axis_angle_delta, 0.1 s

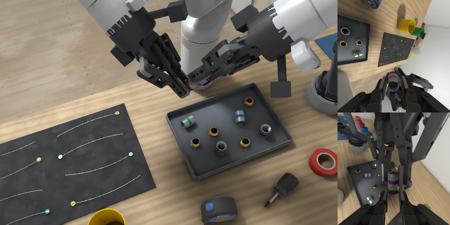R 254 -306 221, 11 74 -66, 92 17 34, 21. L 238 -261 245, 37 -65 -66, 67 -31 67, 32. Camera 568 -180 664, -48 -22 -85, -40 92 -2

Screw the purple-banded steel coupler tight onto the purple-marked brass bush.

right position: 0.0 0.0 0.0; gripper: 0.0
left position: 0.0 0.0 0.0; rotation: -0.37 0.65 0.66 17.1
